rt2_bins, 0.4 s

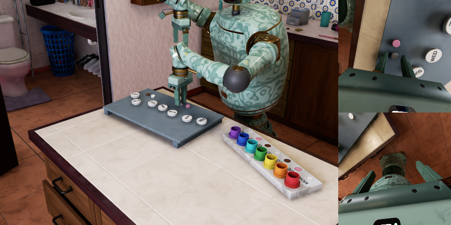R 355 -97 224, 0 0 -100, 0 -100 0, 110. L 455 165 55, -1 0 -100, 84 55 -1, 35. Base. Camera 974 1478 701, -30 -84 -44, -94 34 -1

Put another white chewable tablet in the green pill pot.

0 128 128 128 128 128 128 0 128 128 125 128 128 128 175 128 128 128
